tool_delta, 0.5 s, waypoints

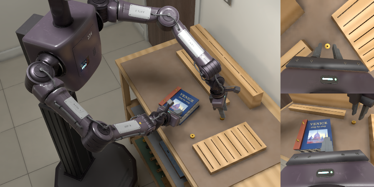R 102 1423 1146, 57 52 63, 74 0 -67, 0. L 313 1437 1148, 27 96 -9, -32 0 -95, 36. Base. Camera 1498, -4 74 67, 100 6 0

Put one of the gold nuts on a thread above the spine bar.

R497500500500499500501 L493502510499497503500 B500500500
